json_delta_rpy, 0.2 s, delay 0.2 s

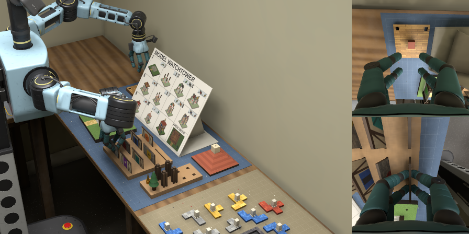R 309 -156 51, 0 0 -100, -99 -12 0, 0, tips 19 -7 129, 19 6 130, -19 6 130, -19 -7 130. L 580 254 143, 0 0 -100, 13 -99 0, 34, tips 19 25 131, 19 -25 131, -19 -25 131, -19 25 131. Base. Camera -178 -1845 1305, 34 77 -54, 91 -41 0

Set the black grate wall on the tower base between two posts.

{"right": {"position": {"x": 3.6, "y": 6.3, "z": 19.1}, "ring": {"ring_x": 0.0, "ring_y": -0.6, "ring_z": 1.2}}}
